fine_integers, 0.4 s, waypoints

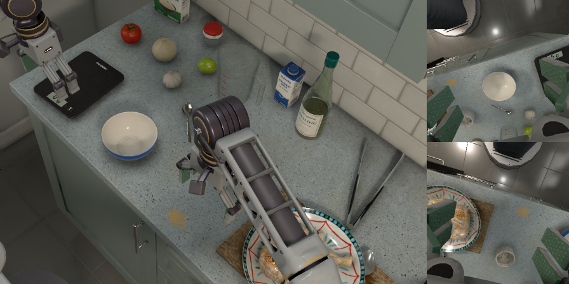R 508 2 307, 0 0 -100, 0 100 0, 112. L 445 431 335, 6 -8 -99, 2 100 -8, 112. Camera 57 -357 1262, 46 38 -80, 70 -71 7
50757,173,30670,-17,-31398,17,11192,44529,43081,33478,304,30755,-1216,11200

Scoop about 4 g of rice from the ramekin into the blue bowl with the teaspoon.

50759,163,30666,-10,-31407,8,11200,45701,46466,29821,1637,30519,-2013,11199
